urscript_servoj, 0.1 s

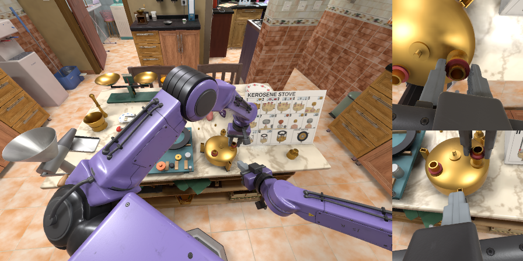R joints 101 37 56 128 3 41 -103, 451 25 163, 53 63 -57, 77 -64 0, 0. L joints 123 -13 11 75 12 -56 58, 575 93 121, 0 0 -100, 42 -91 0, 33. Torso joints 769. Base. Head 31 49. Camera 117 40 702, 56 34 -75, 51 -86 0
servoj([1.7707, 0.6518, 0.9812, 2.2350, 0.0597, 0.7187, -1.7995]) # right
rq_move(255) # right
servoj([2.1479, -0.2246, 0.1868, 1.3019, 0.2138, -0.9709, 1.0131]) # left
rq_move(165) # left
set_torso([0.769])
set_base([0.000, 0.000, 0.0000])
set_head([0.5408, 0.8546])

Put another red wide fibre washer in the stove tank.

servoj([2.1472, -0.2247, 0.1867, 1.3011, 0.2139, -0.9715, 1.0133]) # left
rq_move(125) # left
set_base([0.000, 0.000, 0.0001])
set_head([0.5388, 0.8548])
